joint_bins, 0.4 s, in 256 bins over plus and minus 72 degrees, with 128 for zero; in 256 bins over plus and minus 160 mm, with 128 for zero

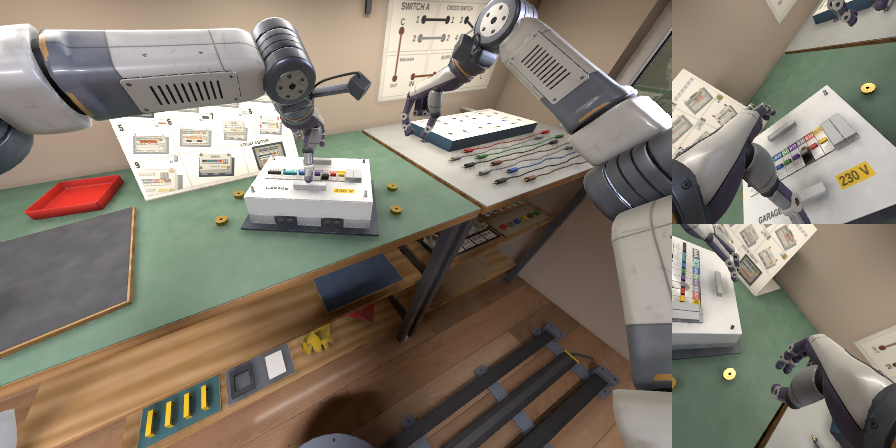R joints 105 33 -76 54 100 -81 -19, 694 -223 143, 0 0 -100, 73 68 0, 23, tips 15 28 124, 24 65 126, 7 66 126, -10 40 66, -22 39 60. L joints 123 22 -103 91 86 -72 65, 599 27 107, 2 0 -100, -99 10 -2, 96, tips 15 37 106, 22 -130 107, 4 -131 108, -12 -131 104, -30 -124 85. Torso joints 466. Base. Head -2 41. Camera 134 -3 335, 75 -3 -66, -4 -100 0

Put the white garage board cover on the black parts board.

128 128 128 128 128 128 128 12 129 139 125 127 122 126 128 122 126 128 128 125 128 128 125 127 128 126 130 126 130 130 255 128 128 128 128 128 128 128 128 128 128 128 128 128 128 128 128 128 128 128 128 128
